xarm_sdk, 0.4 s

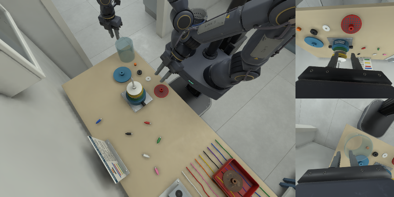R 379 -403 152, 0 0 -100, -48 88 0, 26. L 350 -33 141, 64 -9 -76, 13 99 0, 40. Base. Camera 619 238 746, -22 -33 -92, -79 62 -3
right.set_servo_cartesian([379.3, -402.9, 151.8, 179.9, 0.0, -151.3])
right.set_gripper_position(202)
left.set_servo_cartesian([349.8, -33.1, 141.4, -179.9, 40.3, 172.4])
left.set_gripper_position(307)
base.move(0.0, 0.0, 0.0)

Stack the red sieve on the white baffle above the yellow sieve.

right.set_servo_cartesian([379.4, -403.0, 151.9, 180.0, 0.0, -151.3])
left.set_servo_cartesian([301.2, -7.6, 84.8, -179.9, 40.0, 170.9])
